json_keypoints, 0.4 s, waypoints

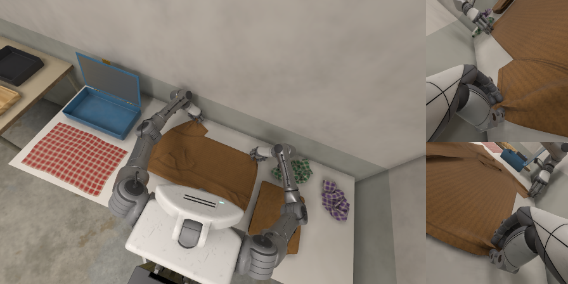R 659 -223 815, 0 4 -100, 0 100 4, 12, tips 17 42 131, 24 68 134, 6 71 134, -11 71 131. L 765 250 815, 16 -7 -98, 1 100 -7, 14, tips 17 -41 131, 24 -69 134, 7 -73 134, -11 -73 131. Base. Camera 15 3 1982, 48 6 -87, 36 -92 14
{"right": {"points": [658.7, -227.0, 935.2, 659.1, -238.5, 814.7, 659.1, -206.7, 815.9], "thumb": [17.4, 41.5, 130.6], "index": [24.0, 67.7, 133.6], "middle": [6.4, 71.4, 134.2], "ring": [-11.3, 71.3, 131.2]}, "left": {"points": [746.2, 258.8, 933.6, 765.6, 267.5, 814.2, 765.1, 233.3, 816.6], "thumb": [17.2, -40.7, 130.7], "index": [24.2, -69.1, 133.6], "middle": [6.6, -73.2, 134.4], "ring": [-11.1, -73.0, 131.2]}, "base": [0.0, 0.0, 0.000]}

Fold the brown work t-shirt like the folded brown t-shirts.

{"right": {"points": [658.0, -225.2, 935.2, 658.4, -231.7, 814.9, 658.4, -209.8, 815.7], "thumb": [16.7, 47.1, 130.2], "index": [24.0, 62.6, 133.3], "middle": [6.4, 66.3, 134.0], "ring": [-11.3, 65.6, 131.2]}, "left": {"points": [746.4, 259.0, 933.6, 765.5, 261.8, 814.6, 765.2, 239.0, 816.2], "thumb": [16.5, -47.2, 129.6], "index": [24.2, -63.1, 132.6], "middle": [6.6, -67.0, 134.1], "ring": [-11.1, -66.5, 131.2]}, "base": [-0.1, -0.1, 0.000]}
